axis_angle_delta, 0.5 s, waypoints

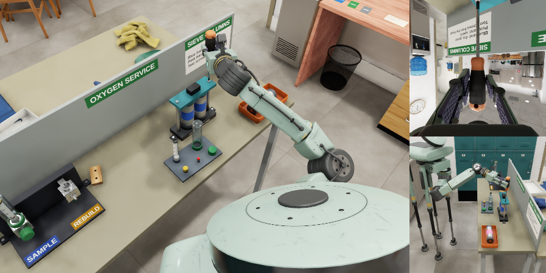R 878 -68 327, 96 2 -27, -2 100 0, 32. Base. Camera 20 168 961, 61 -16 -78, -23 -97 3

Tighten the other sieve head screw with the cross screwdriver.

position: 0.1 0.2 -0.5; rotation: 0.01 0.00 -1.00 17.7; gripper: 0.0
base: 0.0 0.0 0.0
